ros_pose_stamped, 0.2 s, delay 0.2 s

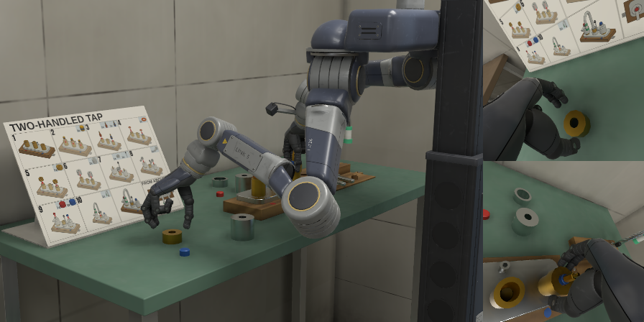R 400 -74 101, -1 0 -100, 80 -60 -1, 47, tips 15 16 125, 24 78 126, 6 77 125, -10 42 58, -22 40 52. L 389 401 46, 0 0 -100, -86 -51 0, 59, tips 15 -10 124, 24 -83 125, 7 -84 125, -10 -40 66, -21 -39 59. Base. Camera -678 1372 487, 65 -74 -20, -75 -66 0
right_pose: {position: {x: 0.3996, y: -0.0743, z: 0.1008}, orientation: {x: -0.895, y: -0.446, z: 0.005, w: 0.001}}
right_gripper: {position: 0.0470}
right_thumb: {thumb_x: 0.0151, thumb_y: 0.0155, thumb_z: 0.1246}
right_index: {index_x: 0.0242, index_y: 0.0776, index_z: 0.1255}
right_middle: {middle_x: 0.0061, middle_y: 0.0774, middle_z: 0.1255}
right_ring: {ring_x: -0.0099, ring_y: 0.0417, ring_z: 0.0577}
right_little: {little_x: -0.0218, little_y: 0.0405, little_z: 0.0524}
left_pose: {position: {x: 0.3893, y: 0.4009, z: 0.0459}, orientation: {x: -0.870, y: 0.494, z: 0.001, w: 0.001}}
left_gripper: {position: 0.0586}
left_thumb: {thumb_x: 0.0151, thumb_y: -0.0099, thumb_z: 0.1241}
left_index: {index_x: 0.0237, index_y: -0.0832, index_z: 0.1251}
left_middle: {middle_x: 0.0068, middle_y: -0.0838, middle_z: 0.1253}
left_ring: {ring_x: -0.0097, ring_y: -0.0401, ring_z: 0.0657}
left_little: {little_x: -0.0215, little_y: -0.0394, little_z: 0.0593}
base: {forward: 0.0000, left: 0.0000, turn_left: 0.000}

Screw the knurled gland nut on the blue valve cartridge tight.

right_pose: {position: {x: 0.4000, y: -0.0739, z: 0.1015}, orientation: {x: -0.853, y: -0.523, z: 0.002, w: 0.001}}
right_gripper: {position: 0.0464}
right_thumb: {thumb_x: 0.0151, thumb_y: 0.0165, thumb_z: 0.1246}
right_index: {index_x: 0.0242, index_y: 0.0779, index_z: 0.1256}
right_middle: {middle_x: 0.0061, middle_y: 0.0771, middle_z: 0.1255}
right_ring: {ring_x: -0.0099, ring_y: 0.0392, ring_z: 0.0642}
right_little: {little_x: -0.0215, little_y: 0.0399, little_z: 0.0567}
left_pose: {position: {x: 0.3892, y: 0.4009, z: 0.0459}, orientation: {x: -0.870, y: 0.494, z: 0.001, w: 0.001}}
left_gripper: {position: 0.0585}
left_thumb: {thumb_x: 0.0152, thumb_y: -0.0100, thumb_z: 0.1242}
left_index: {index_x: 0.0237, index_y: -0.0833, index_z: 0.1249}
left_middle: {middle_x: 0.0068, middle_y: -0.0839, middle_z: 0.1253}
left_ring: {ring_x: -0.0097, ring_y: -0.0401, ring_z: 0.0656}
left_little: {little_x: -0.0211, little_y: -0.0391, little_z: 0.0594}
